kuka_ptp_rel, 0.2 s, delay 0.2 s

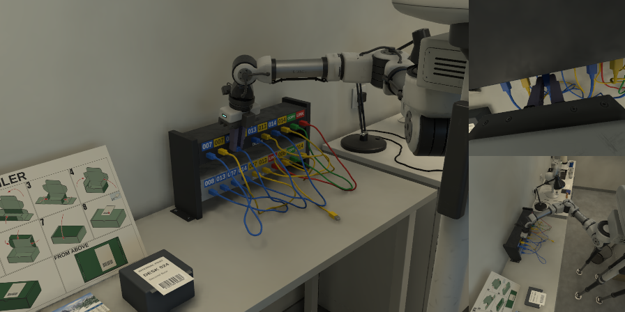R joints 48 94 -90 96 -94 82 -132, 816 2 956, 20 0 -98, 2 -100 0, 13. Torso joints 665. Camera -183 848 1457, 71 -60 -38, -65 -76 -3

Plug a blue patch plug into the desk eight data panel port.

PTP_REL {A1 -1.17, A2 -0.11, A3 -0.14, A4 -2.39, A5 0.09, A6 -0.11, A7 -1.24}
GRIP(0.0)
